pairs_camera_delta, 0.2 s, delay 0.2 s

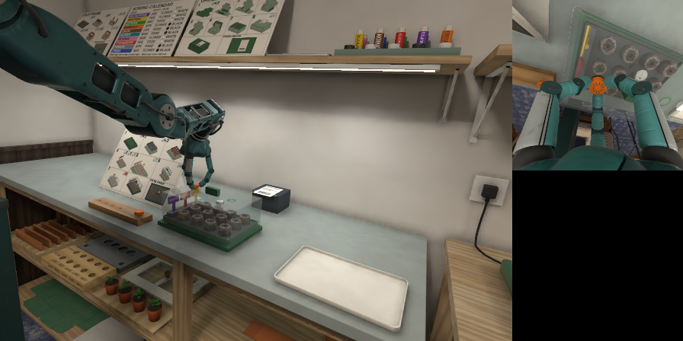R -202 41 958, -7 97 23, 74 21 -64, 24, tips 0 -20 152, 18 10 152, -17 10 152. Base. Camera 421, 7 -97 -24

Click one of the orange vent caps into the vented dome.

position x=-1 y=+5 z=+1 rotation rx=+0.2 ry=+0.0 rz=+0.0 grip=-15 thumb thumb_x=+0 thumb_y=+8 thumb_z=-3 index index_x=-10 index_y=-6 index_z=-5 middle middle_x=+9 middle_y=-5 middle_z=-5
